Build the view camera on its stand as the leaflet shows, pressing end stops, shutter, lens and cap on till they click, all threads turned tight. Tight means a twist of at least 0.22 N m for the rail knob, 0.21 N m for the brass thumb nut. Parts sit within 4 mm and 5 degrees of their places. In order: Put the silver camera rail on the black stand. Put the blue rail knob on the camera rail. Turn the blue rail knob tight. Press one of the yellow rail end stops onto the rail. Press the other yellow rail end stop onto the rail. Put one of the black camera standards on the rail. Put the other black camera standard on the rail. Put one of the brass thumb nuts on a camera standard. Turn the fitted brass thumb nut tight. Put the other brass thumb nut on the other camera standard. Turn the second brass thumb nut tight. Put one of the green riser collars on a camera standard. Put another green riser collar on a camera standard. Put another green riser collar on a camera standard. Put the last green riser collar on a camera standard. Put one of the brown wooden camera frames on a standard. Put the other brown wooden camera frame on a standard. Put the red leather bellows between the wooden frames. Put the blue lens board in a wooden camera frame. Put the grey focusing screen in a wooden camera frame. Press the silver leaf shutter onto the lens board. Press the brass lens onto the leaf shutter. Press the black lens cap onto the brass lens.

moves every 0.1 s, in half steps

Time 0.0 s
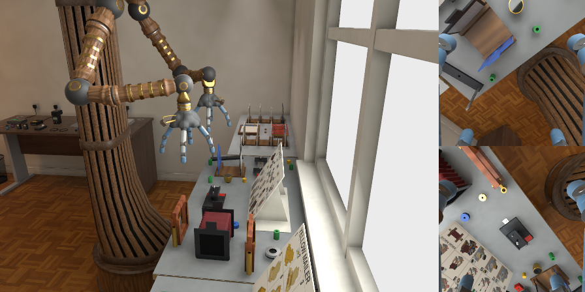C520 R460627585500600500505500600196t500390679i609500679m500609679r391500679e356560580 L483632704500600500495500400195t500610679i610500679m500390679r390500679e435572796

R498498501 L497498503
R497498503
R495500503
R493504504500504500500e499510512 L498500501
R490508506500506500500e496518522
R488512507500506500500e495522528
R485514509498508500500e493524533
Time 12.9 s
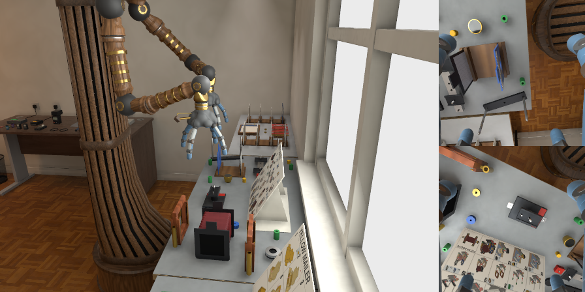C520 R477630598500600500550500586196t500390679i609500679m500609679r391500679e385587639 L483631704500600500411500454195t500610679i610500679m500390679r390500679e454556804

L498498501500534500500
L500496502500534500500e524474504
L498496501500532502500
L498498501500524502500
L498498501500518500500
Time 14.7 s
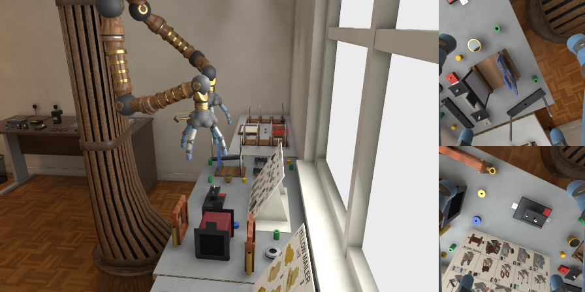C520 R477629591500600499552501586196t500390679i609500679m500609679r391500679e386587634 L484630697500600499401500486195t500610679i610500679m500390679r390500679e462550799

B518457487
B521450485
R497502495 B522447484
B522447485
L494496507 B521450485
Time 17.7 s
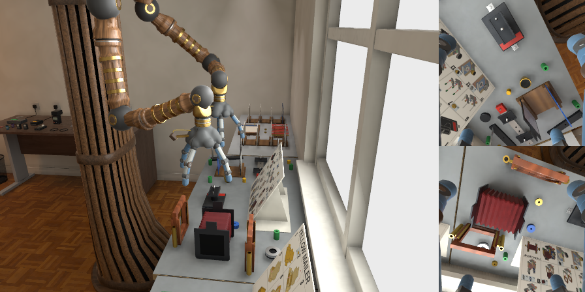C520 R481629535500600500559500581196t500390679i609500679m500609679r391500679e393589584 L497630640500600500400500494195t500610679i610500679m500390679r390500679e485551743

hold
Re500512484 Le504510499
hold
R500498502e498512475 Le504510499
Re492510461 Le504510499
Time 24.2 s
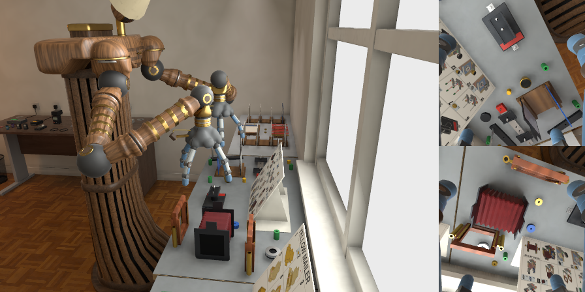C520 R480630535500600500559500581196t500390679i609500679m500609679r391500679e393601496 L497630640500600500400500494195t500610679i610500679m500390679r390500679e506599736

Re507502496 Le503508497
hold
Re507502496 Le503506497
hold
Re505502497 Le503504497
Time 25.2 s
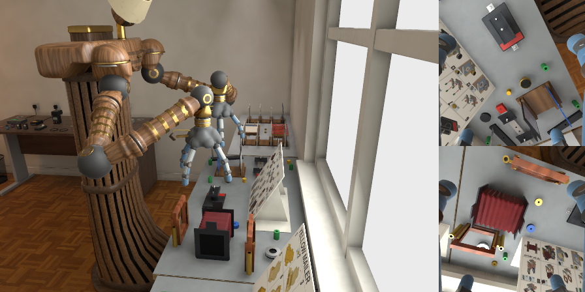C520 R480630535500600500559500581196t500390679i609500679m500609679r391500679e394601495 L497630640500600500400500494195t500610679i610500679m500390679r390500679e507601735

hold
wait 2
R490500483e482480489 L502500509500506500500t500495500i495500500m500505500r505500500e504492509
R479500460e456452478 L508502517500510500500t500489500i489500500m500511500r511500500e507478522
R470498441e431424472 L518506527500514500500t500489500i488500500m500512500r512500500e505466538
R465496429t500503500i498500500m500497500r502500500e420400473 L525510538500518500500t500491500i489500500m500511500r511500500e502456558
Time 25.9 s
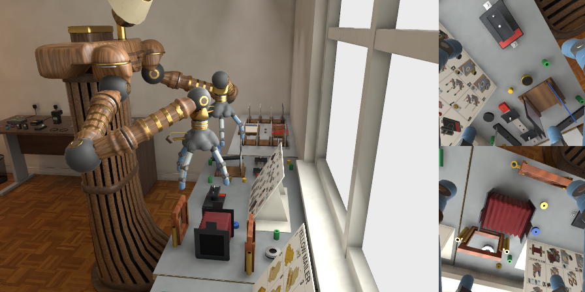C520 R477630527499600500559500581196t500390679i609500679m500609679r391500679e385591491 L499631643500600501400500501180t500600679i599500679m500401679r401500679e508596740

R462496422t500508500i492500500m500492500r508500500e416390481 L535514550498520500500t500494500i489500500m500511500r511500500e500442572
R460498422t500512500i488500500m500488500r512500500e424396489 L541518556498520500500t500495500i489500500m500511500r511500500e496430580
R462498424t500510500i489500500m500489500r511500500e436436500 L545518559500520500500t500494500i489500500m500511500r511500500e494426579
R467498429499500498500t500508500i489500500m500489500r511500500e451478506 L545518559500518502500t500493500i489500500m500511500r511500500e489432567
R473498444t500505500i489500500m500489500r511500500e467498506 L543520558500518502500t500492500i489500500m500511500r511500500e482460561
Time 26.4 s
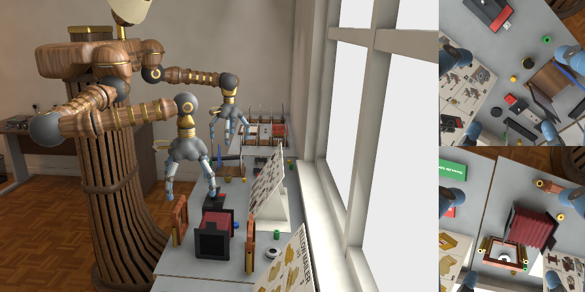C520 R467630506500600500559500581171t500404679i595500679m500595679r405500679e365571489 L510637657500600500402500520153t500590679i583500679m500417679r417500679e506578760

R479498460t500505500i489500500m500489500r511500500e481500503 L541520558500518500500t500492500i489500500m500511500r511500500e478488554
R490498483t500506500i489500500m500489500r511500500 L543520558498516500500t500491500i488500500m500512500r512500500e475506547
R497498497t500507500i489500500m500489500r511500500 L543520558498516500500t500491500i488500500m500512500r512500500e474510543
Rt500508500i489500500m500489500r511500500 L543522558500516498500t500491500i488500500m500512500r512500500e477506540
Rt500509500i489500500m500489500r511500500 L543524557500516498500t500491500i488500500m500512500r512500500e478506536
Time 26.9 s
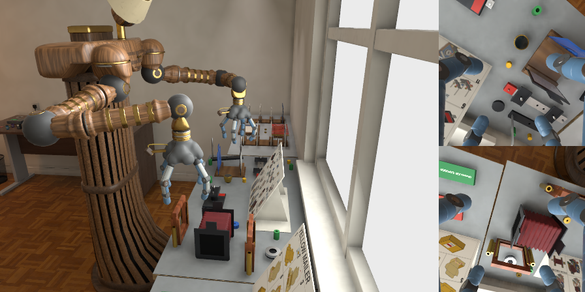C520 R465630500500600500559500581144t500414679i578500679m500578679r422500679e361571490 L523643672500600500407500537122t500576679i566500679m500434679r434500679e499578774

Rt500509500i489500500m500489500r511500500 L541524556500516500500t500491500i488500500m500512500r512500500e479504532
Rt500509500i488500500m500488500r512500500 L539522556500516500500t500489500i495500500m500505500r505500500
Rt500509500i488500500m500488500r512500500 L539524556500516498500t500488500i495500500m500505500r505500500
Rt500509500i488500500m500488500r512500500 L541528556500516498500t500488500
Rt500511500i487500500m500488500r512500500 L541528556500516498500t500497499i492500498m500508498r508500498
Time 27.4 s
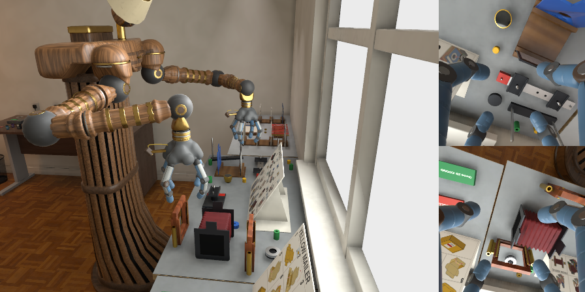C520 R465630500500600500559500581112t500429679i561500679m500560679r439500679e361571490 L534650687499600500414500551094t500559679i555500679m500445679r445500679e493580783

Rt500512500i487500500m500487500r513500500 L541528556500516498500t500488496i480500494m500520494r520500494e485502519
Rt500512500i487500500m500487500r513500500 L538532553500516498500t500497499i498500499m500502499r502500499e483514516
Rt500513500i487500500m500487500r513500500 L538534553500516500500t500489498i490500498m500509498r509500498e482526514
Rt500513500i487500500m500487500r513500500 L538536551500516500500t500503502i511500503m500489503r489500503
Rt500513499i487500499m500487499r513500499 L537538551500516498500
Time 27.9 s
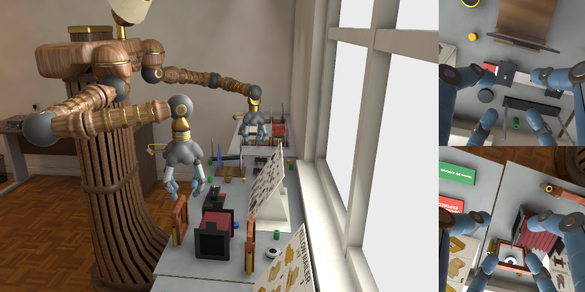C520 R465630500500600500559500581074t500449679i541500679m500542679r458500679e361571490 L546659702499600500423499564073t500549677i544500677m500456677r456500677e488584788

Rt500513499i493500499m500494499r506500499 L533542548500516498500t500505502
Rt500513500i495500500m500495500r506500500 L534546546500516498500
Rt500511500r503500500 L532550545500516498500
Rt500505498i488500496m500488496r512500496 L529554540500514498500e496516499
Rt500501500i499500500m500499500r501500500 L523558533500514498500e497518497
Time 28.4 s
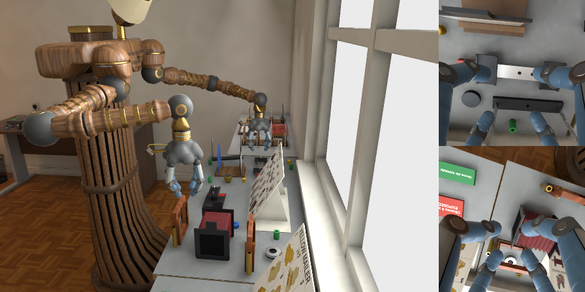C520 R465630500500600500559500581046t500466678i531500679m500531679r469500678e361571490 L555673714499600500434499575087t500554679i553500679m500447679r447500679e485589790

Rt500505498i493500497m500493497r507500497 L518562525500512498500e498524491
Rt500513495i485500493m500485493r515500493 L512560519500510498500e499526489
Rt500501501i504500501m500503501r496500501 L505554512500508498500e499526489
L501544504e501522490
Ri512500505m500512505r488500505 L499532504
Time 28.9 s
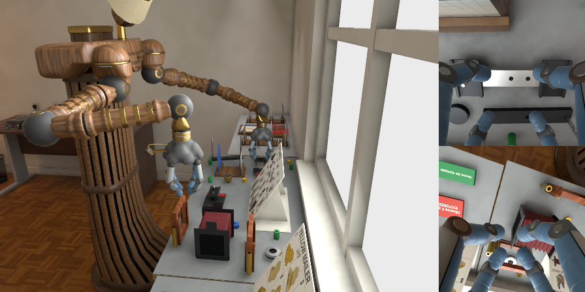C520 R465630500500600500559500581037t500470678i527500677m500527677r473500677e361571490 L558689718500600500441500581087t500554679i553500679m500447679r447500679e485595788

L500514502
L498504501
L498500501500502500500
hold
hold
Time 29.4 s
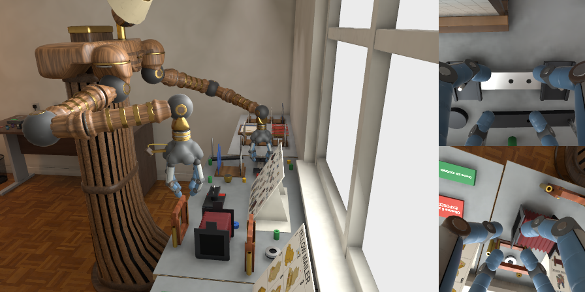C520 R465630500500600500559500581045t500468679i532500679m500532679r468500679e361571490 L559691718500600500442500581087t500554679i553500679m500447679r447500679e484596787

L498522501
L498544500498498500500
L496548499
L498538501
L498532501
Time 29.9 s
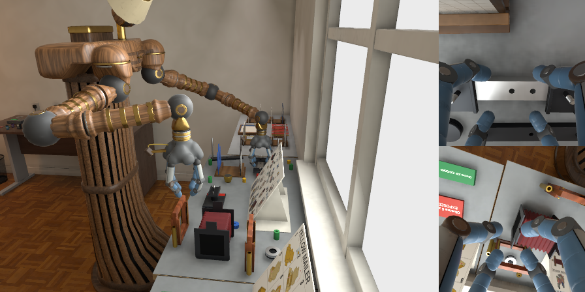C520 R465630500500600500559500581045t500468679i532500679m500532679r468500679e361571490 L558700717500600500441500581087t500554679i553500679m500447679r447500679e483602785

L500526502e505508489
L500516502
hold
hold
L498498501t500497500i498500500m500502500r502500500
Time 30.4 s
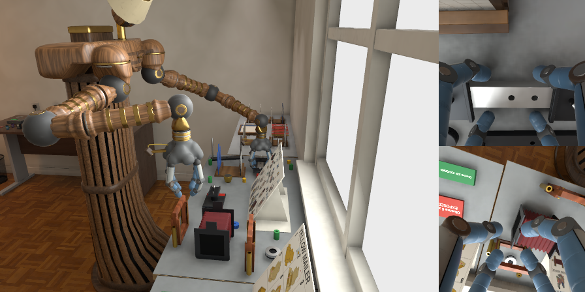C520 R465630500500600500559500581045t500468679i532500679m500532679r468500679e361571490 L559704718500600500441500581087t500554679i553500679m500447679r447500679e484603784

Lt500491500i492500500m500508500r508500500
Lt500488500i489500500m500511500r511500500
Lt500488500i489500500m500511500r511500500
Lt500488500i489500500m500511500r511500500
Lt500495500i489500500m500511500r511500500
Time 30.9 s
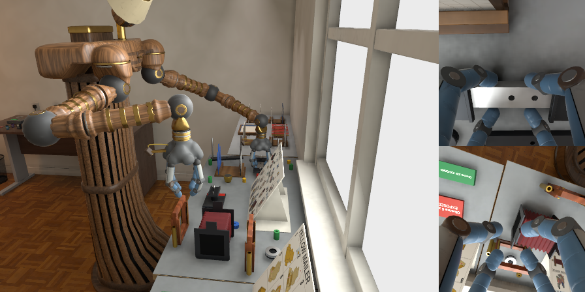C520 R465630500500600500559500581045t500468679i532500679m500532679r468500679e361571490 L558704718500600500441500581057t500538679i539500679m500461679r461500679e484603784

Lt500499500i495500500m500505500r505500500
Lt500498499i499500500m500501500r501500500
Lt500491497i491499496m501508496r508501496
Lt500484494i482499492m501517492r518501492
Lt500480491i475499488m501524488r524501488
Lt500482492i478498490
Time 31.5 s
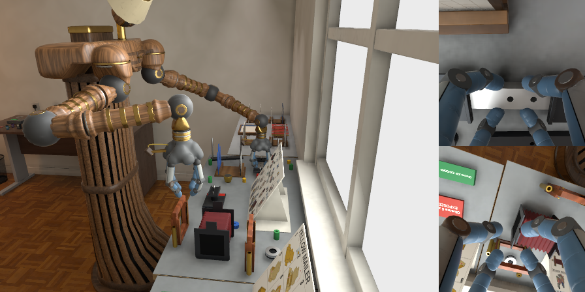C520 R465630500500600500559500581045t500468679i532500679m500532679r468500679e361571490 L558704718500600500441500581046t500533678i531504676m496467677r467496677e484603784

Li482495491m505521490r522505489
Li484493492m506520491r521508490
Lr520509491
hold
Li484491492m507519491r520510490
L498496500
L498494500i484490492m508519491r520512490
L498494500
hold
Li484489493m509520491r521514490
hold
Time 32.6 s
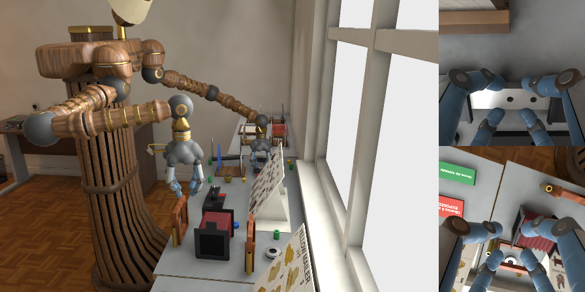C520 R465630500500600500559500581045t500468679i532500679m500532679r468500679e361571490 L558704717500600500441500581046t500533678i531503676m496468677r467496677e484603784

L498478501500502498500i484487492r521515489
L498450501500504498500
L496422499500510500500t499484492m510520490r521516489
L493398494500518500500e513446514
L489390487500526500500t499484492i484486491m511520490e515438512
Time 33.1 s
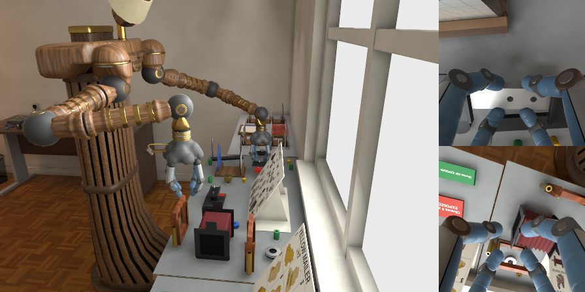C520 R465630500500600500559500581045t500468679i532500679m500532679r468500679e361571490 L558690716501600500448500585046t500533678i531503677m496467677r467497677e484596788

L484394481500532500500e516442508
R498498501 L478404474500536502500e515448504
L475416469500538502500t499484492i484485492m512520490e517452498
L474428464500538502500e519462490
L473438462500536500500e517466490
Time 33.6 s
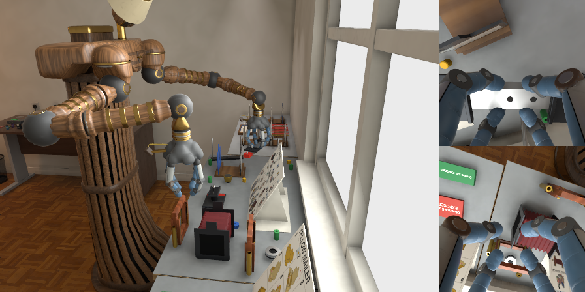C520 R465630500500600500559500581045t500468679i532500679m500532679r468500679e361571490 L552666709500600500479500598046t500533678i531503677m496467677r467497677e487582790

L469446461500536500500t499484492m514520490e518468488
L469452461500536502500e518470486
L467458459500536502500
L468462457500538500500
L466468456500538500500
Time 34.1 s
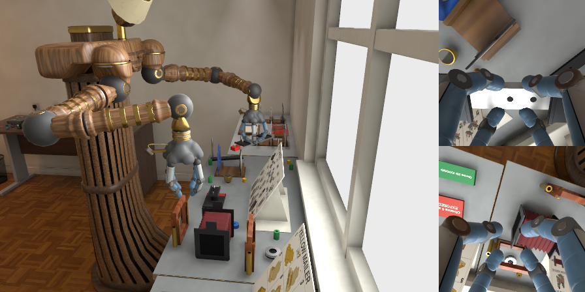C520 R465630500500600500559500581045t500468679i532500679m500532679r468500679e361571490 L544655697501600500514500599046t500533678i531503677m497467677r467497677e491574787

L466470456500536502500t499484492m515520489
L466472456500536502500t499484492
L464476456498536500500t499484492e519486476
L464480456498536500500t499484492e519486476
L464482456500536500500t499484492m516520489e523488469
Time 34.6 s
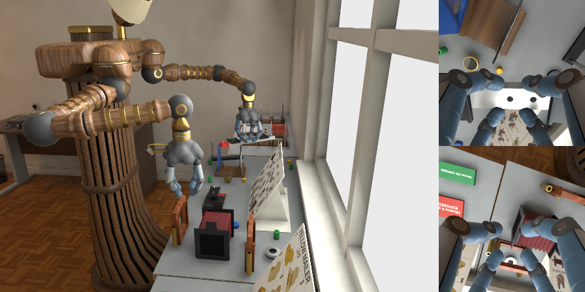C520 R465630500500600500559500581045t500468679i532500679m500532679r468500679e361571490 L535649684501600500547500588046t500533678i531503677m497467677r467497677e496571781

L464484454500536502500t499484492e524492465
L464484454500536502500t498484492e521496468
L464486454500536500500t498484492i483484491e521494466
L462490455500536500500t498484492e522492464
L464492456500536502500t498484492e522494462
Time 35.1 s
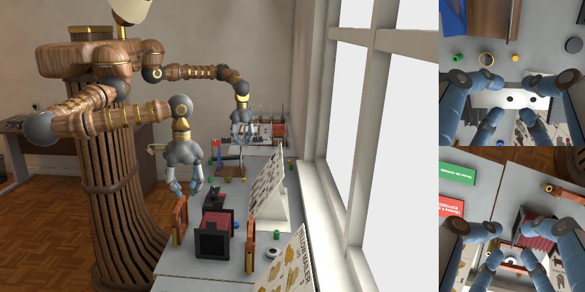C520 R465630500500600500559500581045t500468679i532500679m500532679r468500679e361571490 L526647671500600501575499567046t500533678i531503677m497467677r467497677e502569772

L464492454498536501500t498484492e521498460
L464494454498538500500t498484492
L462496453498538500500t498484492
L462500453500536500500t498484492
L464498454500536500500t498484492
